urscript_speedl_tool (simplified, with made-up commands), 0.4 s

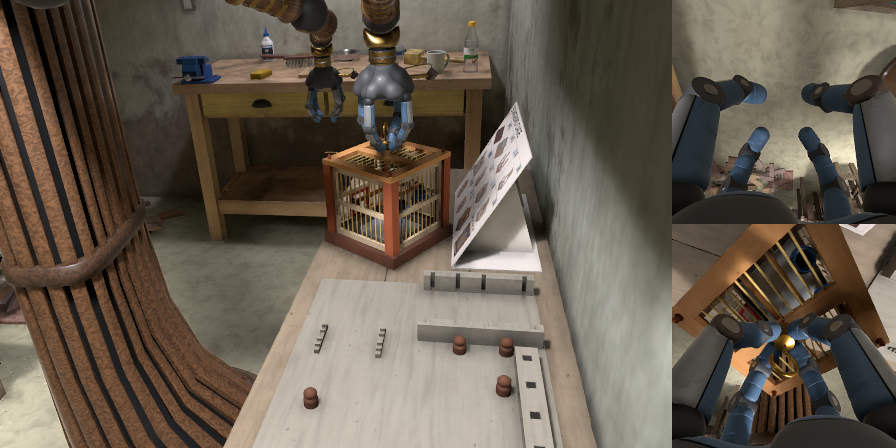R 85 422 1271, 0 100 0, -62 0 -79, 17, tips 0 -18 178, 19 -1 178, 1 18 178, -18 0 178. L -72 571 2072, 0 100 1, 62 1 -79, 60, tips 0 40 179, 39 0 179, 0 -40 179, -40 0 179. Camera 673, -3 44 90, 100 7 0

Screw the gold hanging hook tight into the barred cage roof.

right: speedl(in_tool([0.001, 0.001, -0.003, -0.01, -0.02, -0.25]), a=5)
right: rq_move(252)
right: set_thumb([0.000, -0.009, 0.004])
right: set_index([0.010, 0.000, 0.005])
right: set_middle([0.000, 0.010, 0.005])
right: set_ring([-0.014, -0.002, 0.009])
left: speedl(in_tool([0.001, -0.001, -0.004, 0.00, 0.00, 0.00]), a=5)
left: rq_move(176)
left: set_thumb([0.000, 0.000, 0.000])
left: set_index([0.000, 0.000, 0.000])
left: set_middle([0.000, 0.000, 0.000])
left: set_ring([0.000, 0.000, 0.000])
